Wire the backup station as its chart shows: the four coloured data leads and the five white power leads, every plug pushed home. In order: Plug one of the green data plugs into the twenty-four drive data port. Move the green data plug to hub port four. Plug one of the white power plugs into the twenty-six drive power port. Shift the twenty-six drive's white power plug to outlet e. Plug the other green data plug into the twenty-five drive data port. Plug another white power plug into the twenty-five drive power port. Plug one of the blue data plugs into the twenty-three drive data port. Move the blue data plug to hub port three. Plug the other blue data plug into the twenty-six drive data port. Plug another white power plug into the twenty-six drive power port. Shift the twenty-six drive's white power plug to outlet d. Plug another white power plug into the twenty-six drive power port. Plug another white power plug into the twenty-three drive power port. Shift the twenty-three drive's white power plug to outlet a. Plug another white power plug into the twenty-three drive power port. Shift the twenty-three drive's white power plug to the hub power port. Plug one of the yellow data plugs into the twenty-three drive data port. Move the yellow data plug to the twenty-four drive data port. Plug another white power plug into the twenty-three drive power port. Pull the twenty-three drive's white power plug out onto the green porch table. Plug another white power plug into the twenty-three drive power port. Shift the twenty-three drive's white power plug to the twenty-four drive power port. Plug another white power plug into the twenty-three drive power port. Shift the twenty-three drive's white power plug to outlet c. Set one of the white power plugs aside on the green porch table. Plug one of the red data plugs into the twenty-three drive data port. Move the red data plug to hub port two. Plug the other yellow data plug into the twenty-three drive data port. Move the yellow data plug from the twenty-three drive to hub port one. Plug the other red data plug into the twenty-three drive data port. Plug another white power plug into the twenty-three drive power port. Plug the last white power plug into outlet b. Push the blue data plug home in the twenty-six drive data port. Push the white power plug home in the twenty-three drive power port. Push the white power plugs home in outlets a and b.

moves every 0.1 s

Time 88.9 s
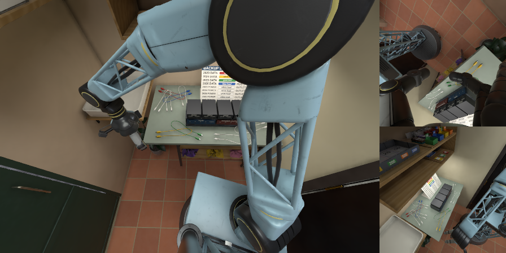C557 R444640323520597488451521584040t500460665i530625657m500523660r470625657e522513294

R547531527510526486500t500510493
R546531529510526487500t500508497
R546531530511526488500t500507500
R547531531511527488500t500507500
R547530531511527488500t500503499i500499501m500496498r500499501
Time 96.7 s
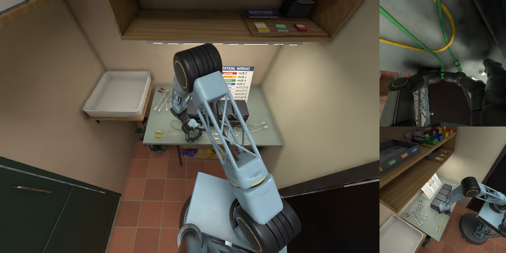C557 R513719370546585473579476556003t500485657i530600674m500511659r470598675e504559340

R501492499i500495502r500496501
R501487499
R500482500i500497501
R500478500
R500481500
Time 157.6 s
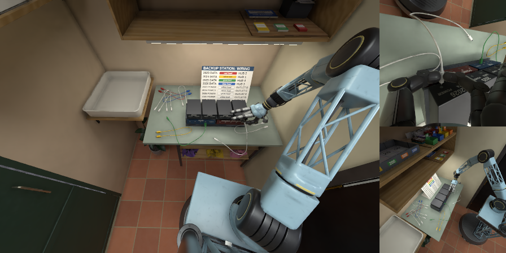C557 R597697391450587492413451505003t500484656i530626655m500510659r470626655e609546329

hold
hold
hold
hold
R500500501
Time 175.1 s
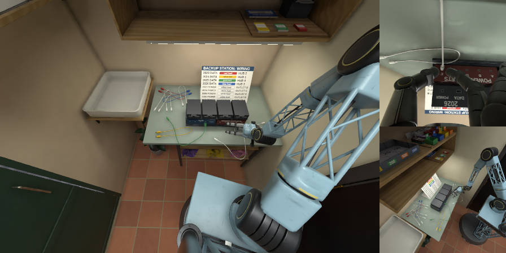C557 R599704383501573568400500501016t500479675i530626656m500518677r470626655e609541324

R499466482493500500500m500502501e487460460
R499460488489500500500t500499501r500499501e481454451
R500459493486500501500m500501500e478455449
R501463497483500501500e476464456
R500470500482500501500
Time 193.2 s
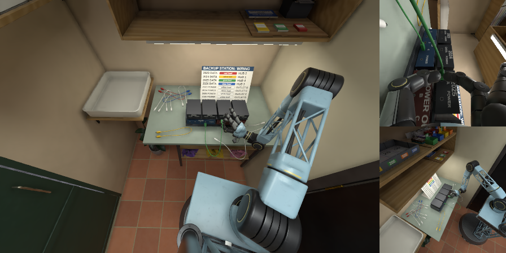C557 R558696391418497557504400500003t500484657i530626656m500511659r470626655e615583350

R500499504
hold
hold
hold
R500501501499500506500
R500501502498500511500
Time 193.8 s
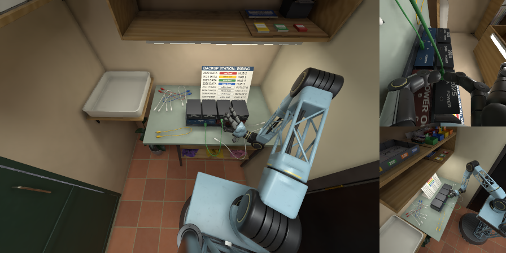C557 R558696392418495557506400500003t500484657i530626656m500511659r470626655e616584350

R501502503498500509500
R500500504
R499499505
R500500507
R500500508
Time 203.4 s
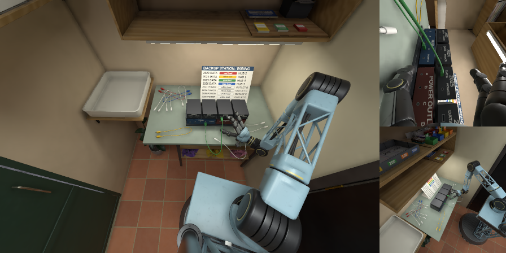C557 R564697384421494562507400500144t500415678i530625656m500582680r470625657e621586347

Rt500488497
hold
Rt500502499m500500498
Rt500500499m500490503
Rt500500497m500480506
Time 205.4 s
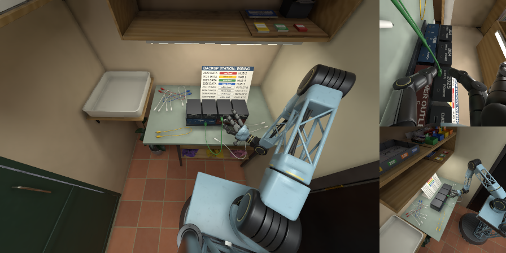C557 R562694386426505567493400500027t500474676i530625657m500524678r470625657e617578346

R494490507499506477500
R493491506498504474500
R495491504498503472500
R496491503498502472500
R497491502498501472500
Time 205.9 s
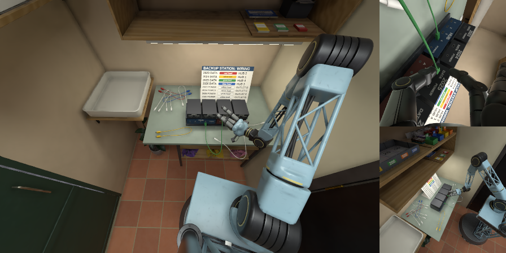C557 R560690389440537571449414503028t500473676i530625657m500525678r470625657e597552341

R497492502498500472500
R497493501499499472500
R497494501499498472500e445464481
R497496502499498471500e445469481
R496498503499498471500e446475482
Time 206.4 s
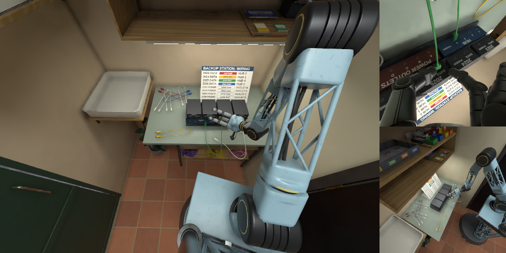C557 R559688390463562569414448501029t500473676i530625657m500525678r470625657e571533332

R497500503499498472500e452482484
R498501503500497474500e461486487
R498502502500497475500e465491490
R498504502500498478500e469496494
R497508503500499484500e475503502
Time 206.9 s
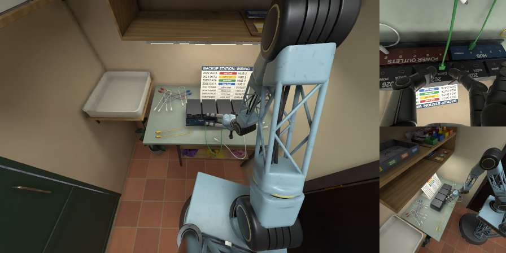C557 R558689390487572568401485497029t500473676i530625657m500525678r470625657e552527326

R498512505501500490500e481510510
R499513506e487512513
R499512505e493511512
R500507503e497507508
R501503501500500500500
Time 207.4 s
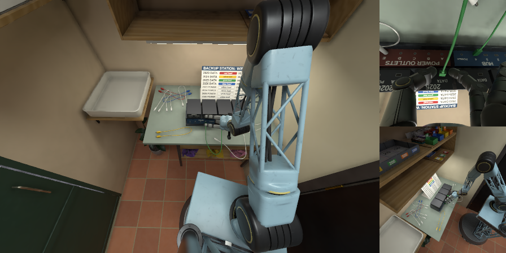C557 R558695393493573568400493497029t500473676i530625657m500525678r470625657e547531331

hold
hold
R500500500
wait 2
R499500500t500502500m500499500
Rt500505500m500496500
R499500500
Rt500505500m500496500
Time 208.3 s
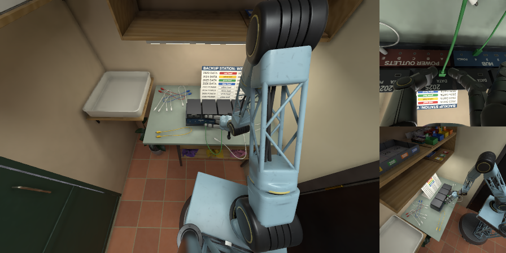C557 R558695393493573568400493497023t500476676i530625657m500522678r470625657e547532331

Rt500505500m500496500
Rt500505500m500496500
Rt500505500m500496500
Rt500499500m500496500
Rt500501499m500499500
Rt500513495i500497503m500483493r500498502
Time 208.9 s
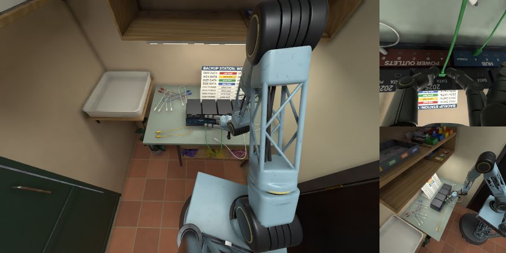C557 R558695393493573568400493497015t500479676i530625657m500517678r470625657e547532331

Rt500525489i500493506m500467483r500494505
Rt500532483i500493506m500457473r500491508
Ri500492506r500491507
Rt500531484i500492506m500457473r500492506
Ri500492506r500492506
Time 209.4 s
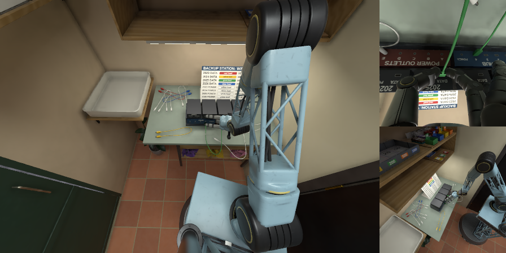C557 R558695393493573568400493497010t500483675i530614665m500516677r470614666e547532331

Ri500509493r500509493
Ri500513489r500513490
Ri500512490r500510492
Ri500506494r500507494
hold
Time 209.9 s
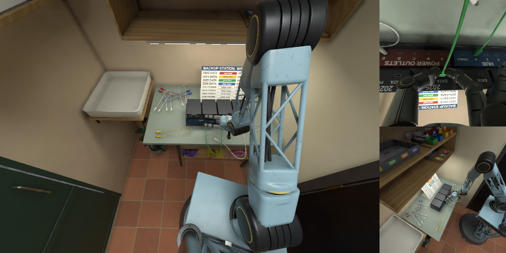C557 R558695393493573568400493497010t500483675i530625656m500516677r470624658e547532331

Ri500501499
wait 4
R499499500
R499498501
R499498503
R499498504
R499499504500500500500
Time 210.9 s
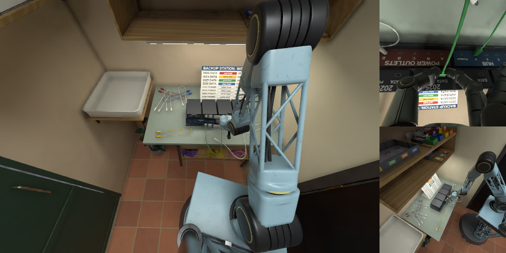C557 R558695393493573568400494497010t500483675i530626655m500516677r470625657e547531331

hold
R499499503
R499499501
R499499499
hold
hold
R499499499
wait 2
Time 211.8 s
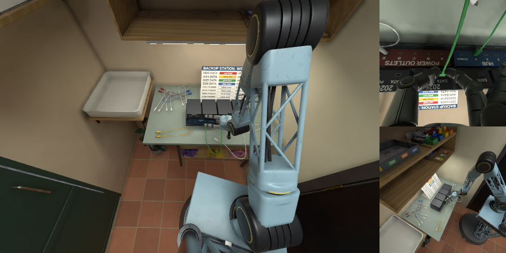C557 R558695393493573568400494497010t500483675i530626655m500516677r470625657e546531330

hold
R499499499
hold
hold
R499499498
R499499497
hold
R499499497
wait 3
R499499498
R499500500
R499500501
R499499502
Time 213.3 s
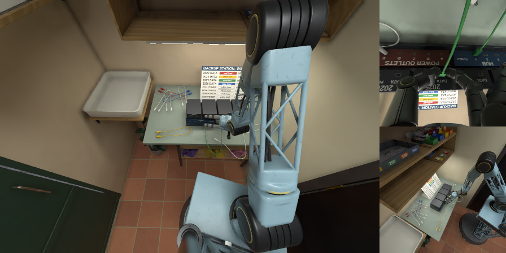C557 R558695393493573568400494497010t500483675i530626655m500516677r470625657e546531331

R499499502
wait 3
Rt500516493m500476489r500501499
Rt500501500m500499500r500501500
R499500501t500499500m500501500
hold
Rt500500499r500501499
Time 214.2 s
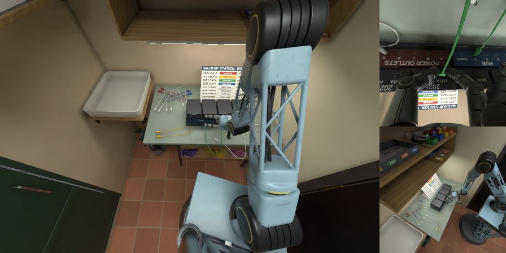C557 R558695393493573568400494497014t500480676i530626655m500518678r470623659e546531331

Rt500500499m500500499
Rt500497500m500503500
Rt500497500m500504500
Rt500497500
Rm500501500
Ri500499501m500501500
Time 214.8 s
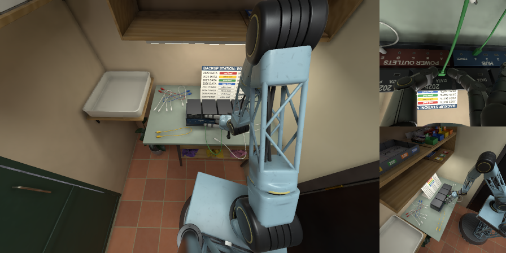C557 R557695393493573568400494497022t500477675i530626655m500521678r470622659e546531331

Rt500499500
R501499499
R501497497i500499501
R501494493r500503497
R500491489
R501488485
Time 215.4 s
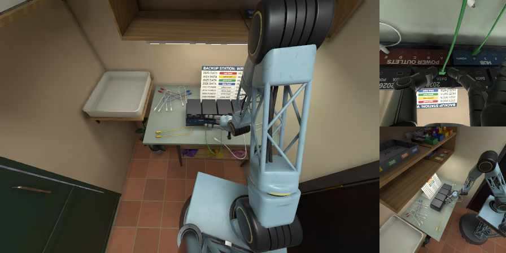C557 R558693391493573568400494497023t500476675i530625657m500522678r470622659e547529328

R501484480
R501480479497500500500
R501476484494500500500
R501473490490500500500
R500471494486500500500
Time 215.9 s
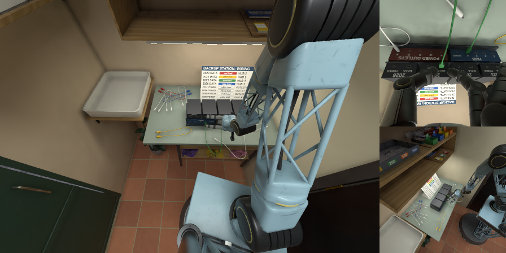C557 R558682382493578563400493497023t500476675i530625657m500522678r470622659e550517312

R500474498486500500500
R501483500489500500500
R501493501493500500500
R501496501494500500500
R500496501495500501500
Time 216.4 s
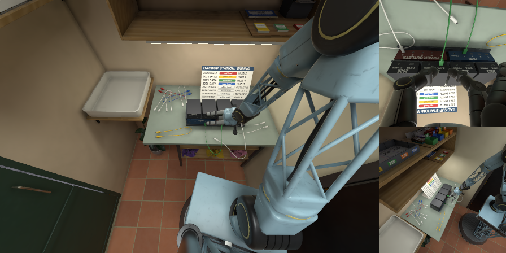C557 R558675381493587549400493498023t500476675i530625657m500522678r470622659e558510299

R500496500495500501500
R500497500495500501500
R500495501496500500500
R501496501497500500500
hold
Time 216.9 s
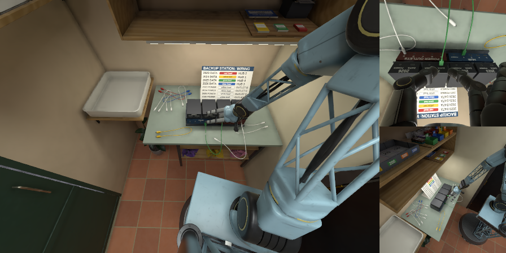C557 R558673381493590542400493499023t500476675i530625657m500522678r470622659e568510296

hold
R500500500
hold
hold
hold
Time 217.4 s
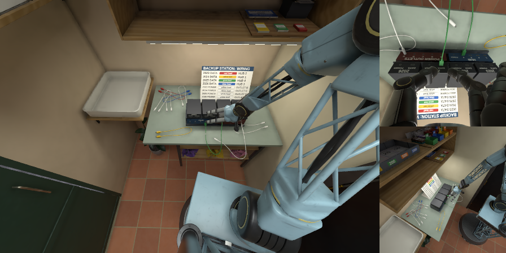C557 R558673381493591542400493499023t500476675i530625657m500522678r470622659e570510296

Rt500494503m500506503
Rt500476507m500525506
Rt500455506m500549505
Rt500441499m500554499
Rm500546494
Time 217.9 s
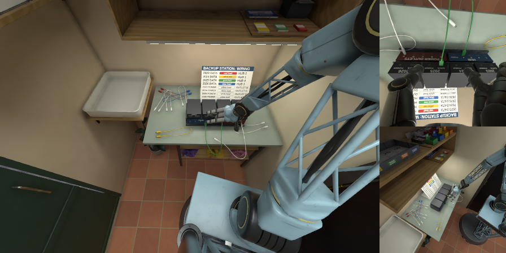C557 R558673381493591542400492499118t500430682i530625657m500572683r470622659e570510296

hold
Rt500483495
hold
Rt500495498m500498499
Rt500500498m500495501
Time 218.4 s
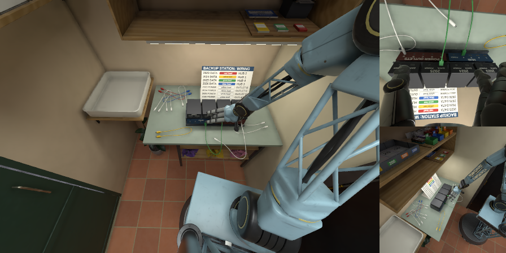C557 R558673381493591542400492499152t500408676i530625657m500589678r470622659e570510296

Rt500517506m500480506
Rt500526508m500480505
Rt500528508m500480505
Rm500480503
Rt500513502m500480502
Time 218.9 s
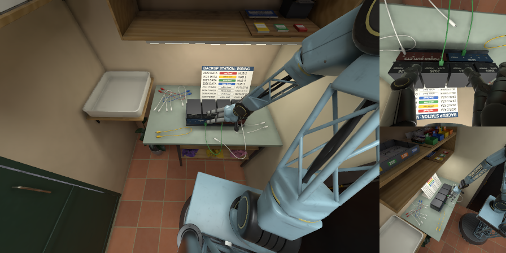C557 R558673381493591542400492499102t500436684i530625657m500561685r470622659e570510296

Rt500509500m500480501
Rt500508500m500483500
Rt500509499m500487499
Rt500511498m500490498
Rt500512498m500493498
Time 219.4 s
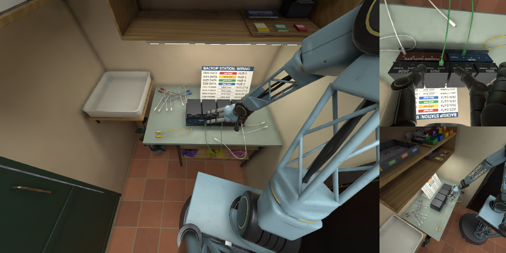C557 R558673381493591542400492499066t500449684i530625657m500538684r470622659e570510296

Rt500513497m500494498
Rt500504496m500501496r500502498
R498503498t500484493m500506489
R496507494t500484495m500504485
R494510492500498497500t500491496m500499482r500503497
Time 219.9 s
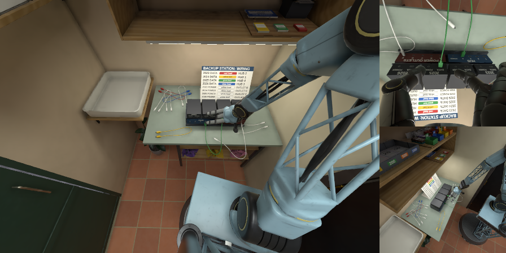C557 R557675379493591542400492499070t500444677i530625657m500537671r470621660e568510297

R494510491499494494500t500502498m500494487
R494509492497488490500t500508498m500492492
R493508493493483485500t500511493m500491497
R493506495490479483500t500512488m500494499
R491505495488477483500t500512485m500495500e503504509
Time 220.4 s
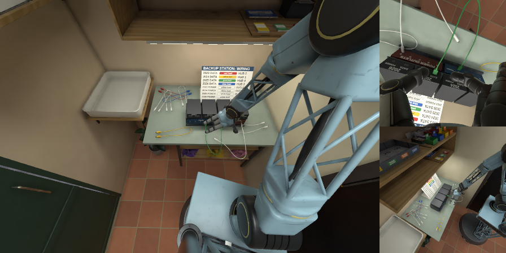C557 R554679376503595532405512471046t500457669i530625657m500527660r470621661e558511301

R492505495487477486500t500510487m500495500e509506512
R492507494487478489500t500510492
R492508494487478492500t500508496
R494511494486476495500t500507499
R496514493486474497500t500505501
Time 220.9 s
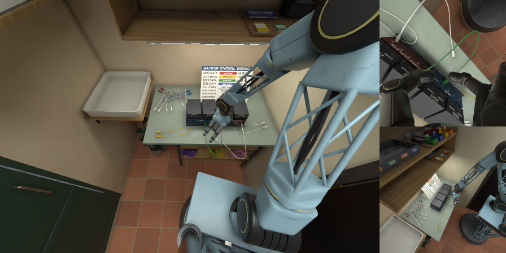C557 R551683372510599512429515432029t500470657i530625657m500522660r470621661e565515308

R497518492488472500500t500506501
R497520491490471502500t500502500i500498501m500496499r500503497
R498520491492471503500t500499500i500499500m500499500r500504496
R499519492494471504500t500502500i500501500m500501500
R499517494497472505500t500502500
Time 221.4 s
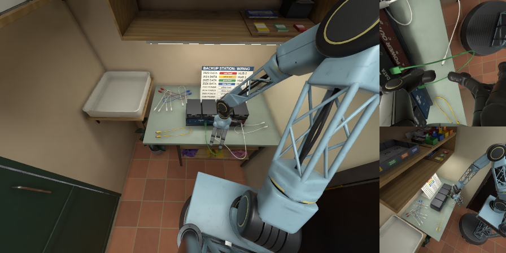C557 R549693368504600500473501404025t500473658i530624657m500521660r470620661e579524319

R500518496499477505500t500503500m500501500
R500526497500486503500
R499532497
R498531499
R499523499
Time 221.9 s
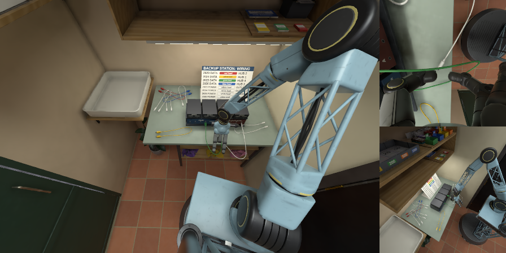C557 R549707367500600500490500401023t500476658i530625657m500522660r470620661e583533329

R500512499
hold
hold
hold
hold
R500501500
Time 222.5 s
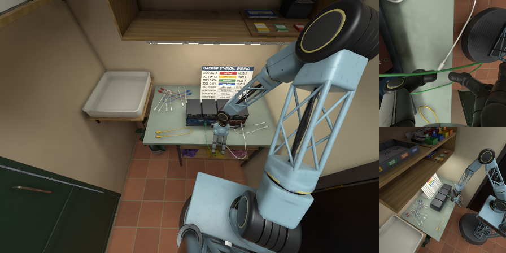C557 R549709366500600500490500401023t500476658i530625657m500522660r470620661e581535331

R500503500
R500505500
R500506500
R500506500
R500506500
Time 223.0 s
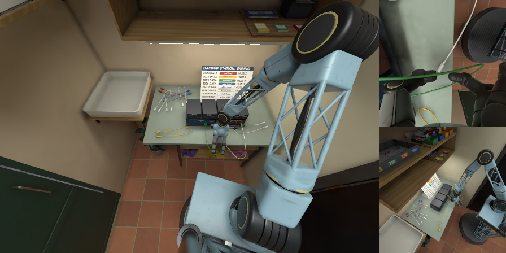C557 R549711366500600500489500401023t500476658i530625657m500522660r470620661e580536333

R500505500
R500505500
R500506500
R500506500
R500506500500499500500
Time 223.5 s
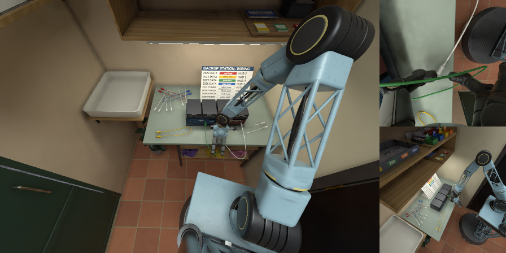C557 R549714366500600500489500401023t500476658i530625657m500522660r470620661e579538335

R500506500
R500506500
R500506501
R500506500
R501505500
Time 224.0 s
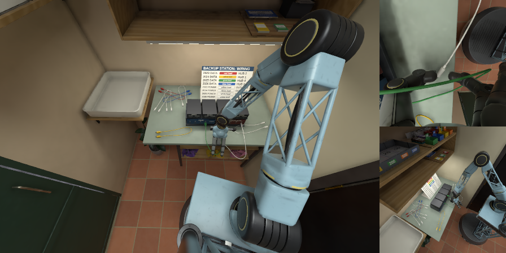C557 R549717367500600500490500400023t500476658i530625657m500522660r470620661e577540338

R500505500
R500505500
R500505500
R500504500
R500504500
